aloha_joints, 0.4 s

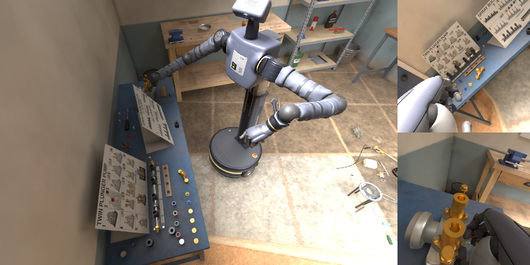R joints 37 44 -37 73 11 -101 136, 551 -535 893, 29 -22 -93, -51 -86 5, 6, tips 18 32 106, 18 62 108, 6 44 74, -10 41 66, -21 39 60. L joints 111 100 -94 109 104 -71 -19, 419 460 1153, 0 0 -100, -88 48 0, 23, tips 17 -21 106, 16 -73 108, 6 -44 74, -10 -40 66, -21 -39 60. Torso joints 772. Base. Camera 874 774 1860, -32 -55 -77, -84 54 -4
[1.933, 1.738, -1.643, 1.901, 1.814, -1.243, -0.330, 0.24, 0.017, -0.021, 0.106, 0.016, -0.073, 0.108, 0.006, -0.044, 0.074, -0.010, -0.040, 0.066, -0.021, -0.039, 0.060, 0.639, 0.769, -0.644, 1.281, 0.193, -1.771, 2.368, 0.06, 0.018, 0.032, 0.106, 0.018, 0.062, 0.108, 0.006, 0.044, 0.074, -0.010, 0.041, 0.066, -0.021, 0.039, 0.060, 0.772, 0.000, 0.000, 0.000]

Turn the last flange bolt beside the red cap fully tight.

[1.933, 1.737, -1.643, 1.900, 1.814, -1.243, -0.330, 0.24, 0.017, -0.021, 0.106, 0.016, -0.073, 0.108, 0.006, -0.044, 0.074, -0.010, -0.040, 0.066, -0.021, -0.039, 0.060, 0.644, 0.761, -0.645, 1.268, 0.188, -1.775, 2.375, 0.01, 0.018, 0.036, 0.106, 0.019, 0.058, 0.108, 0.006, 0.043, 0.074, -0.010, 0.041, 0.066, -0.022, 0.039, 0.059, 0.772, 0.000, 0.000, 0.000]
